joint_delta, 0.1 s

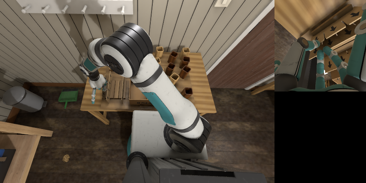R joints -56 42 99 0 39 144, 371 459 139, 0 0 -100, 2 -100 0, 14, tips 0 -15 146, 113 -37 129, 9 12 147, -9 12 147, -112 -36 129. Torso joints 759. Base. Camera 2 192 902, 42 1 -91, 4 -100 0

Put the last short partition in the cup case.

R500504499501497499501t500500499i500501500m501501500r499500500l500500500 B500500500
